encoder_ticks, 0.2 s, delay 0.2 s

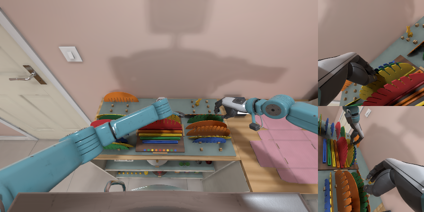R joints 46 70 -70 104 77 -26 -10, 450 -297 216, 11 9 -99, 77 63 14, 20, tips 15 30 124, 21 65 126, 4 64 125. L joints 44 2 -68 74 0 -75 69, 508 -16 150, 7 3 -100, -100 -5 -7, 0, tips 15 -41 124, 21 -53 126, 4 -54 125. Torso joints 477. Base. Head 0 52. Camera 100 0 726, 61 0 -79, 0 -100 0
2570,2849,1256,3231,2925,1749,1930,20,15,30,124,21,65,126,4,64,125,2543,2072,1275,2886,2053,1198,2832,0,15,-41,124,21,-53,126,4,-54,125,477,0,0,2048,2048,2640

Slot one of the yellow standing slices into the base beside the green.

2570,2849,1256,3231,2925,1748,1931,20,15,29,124,21,65,126,4,64,125,2533,2080,1277,2883,2050,1221,2838,0,16,-52,120,20,-45,123,4,-52,124,477,0,0,2048,2046,2639
